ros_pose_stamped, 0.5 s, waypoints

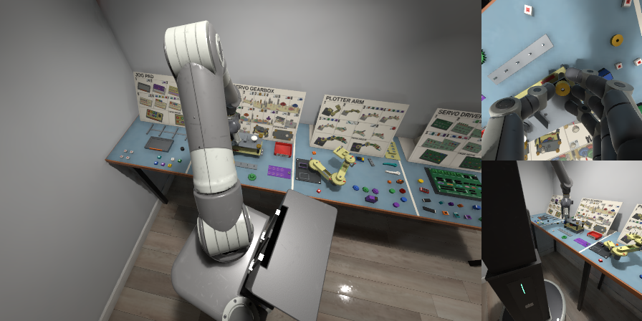R 307 -465 116, 3 -1 -100, 94 -35 4, 25, tips 0 -22 175, 30 14 176, 0 26 179, -30 16 176. Base. Head -64 56. Camera -28 93 873, 25 -50 -83, -90 -44 0
pose: {position: {x: 0.3067, y: -0.4649, z: 0.1162}, orientation: {x: 0.821, y: 0.570, z: 0.012, w: 0.013}}
gripper: {position: 0.0250}
thumb: {thumb_x: 0.0000, thumb_y: -0.0223, thumb_z: 0.1752}
index: {index_x: 0.0303, index_y: 0.0140, index_z: 0.1756}
middle: {middle_x: 0.0000, middle_y: 0.0260, middle_z: 0.1788}
ring: {ring_x: -0.0303, ring_y: 0.0164, ring_z: 0.1757}
base: {forward: 0.0000, left: 0.0000, turn_left: 0.000}
head: {pan: -1.117, tilt: 0.976}

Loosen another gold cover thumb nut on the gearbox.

pose: {position: {x: 0.3065, y: -0.4651, z: 0.1160}, orientation: {x: 0.828, y: 0.560, z: 0.012, w: 0.013}}
gripper: {position: 0.0297}
thumb: {thumb_x: 0.0000, thumb_y: -0.0273, thumb_z: 0.1757}
index: {index_x: 0.0303, index_y: 0.0242, index_z: 0.1778}
middle: {middle_x: 0.0000, middle_y: 0.0253, middle_z: 0.1785}
ring: {ring_x: -0.0303, ring_y: 0.0243, ring_z: 0.1778}
base: {forward: 0.0001, left: 0.0000, turn_left: 0.000}
